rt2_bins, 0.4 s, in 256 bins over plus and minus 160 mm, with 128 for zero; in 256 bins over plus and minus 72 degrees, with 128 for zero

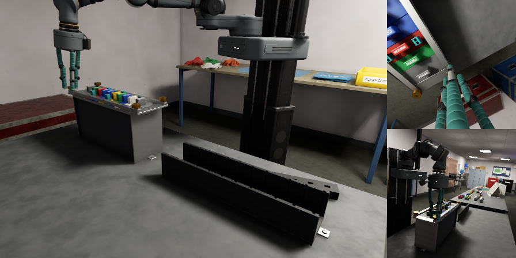R 765 -94 211, 12 -5 -99, 69 72 5, 30. Base. Camera 668 967 408, -34 -87 -36, -93 36 2

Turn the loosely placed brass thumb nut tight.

0 128 128 128 133 127 90 212 128 128 128
